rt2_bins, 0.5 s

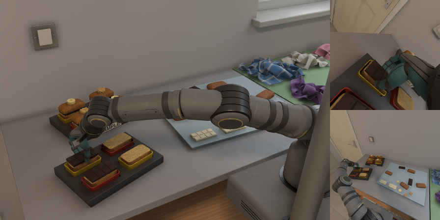R 428 523 65, 1 -1 -100, 96 29 1, 39, tips 13 13 105, 17 64 106, 3 64 106. Base. Camera -397 692 693, 76 -41 -51, -47 -88 1

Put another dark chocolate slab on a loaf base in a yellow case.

0 128 128 127 128 128 128 100 128 122 128 128 134 128 128 134 128 128 128 128
